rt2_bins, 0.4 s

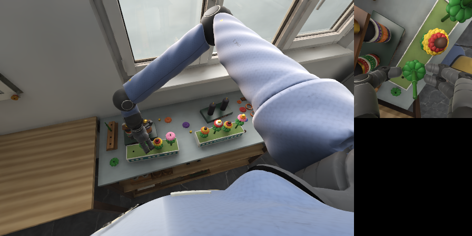R 525 70 873, 0 1 -100, -91 -42 0, 50, tips 0 -37 161, 15 36 162, -15 37 163. Base. Head -15 55. Camera 127 -22 1653, 55 -15 -82, -26 -97 0

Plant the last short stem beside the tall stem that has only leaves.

0 128 127 134 128 128 128 188 128 135 126 128 121 125 128 122 126 128 128 128 128 128
